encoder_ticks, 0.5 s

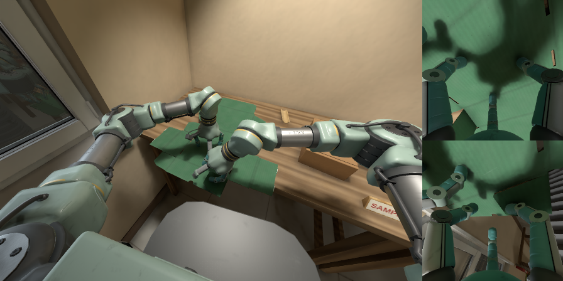R joints 90 13 -97 113 -112 60 65, 375 130 41, -5 53 -85, -94 -31 -14, 57, tips 0 -38 146, 30 18 146, -32 18 147. L joints 78 32 -76 96 -141 121 101, 517 156 17, 0 -1 -100, 16 99 -1, 98, tips 0 56 147, 50 -29 147, -50 -28 146. Torso joints 254. Base. Camera 103 24 493, 68 20 -70, 29 -96 0
3075,2199,941,3337,771,2732,2786,57,0,-38,146,30,18,146,-32,18,147,2937,2416,1182,3144,447,3427,3197,98,0,56,147,50,-29,147,-50,-28,146,254,0,0,2048

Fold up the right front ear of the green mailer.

3137,2271,1006,3412,824,2761,2783,60,0,-38,146,34,19,147,-32,18,147,2933,2415,1177,3146,441,3425,3201,96,0,56,147,47,-26,147,-49,-28,146,254,0,0,2048
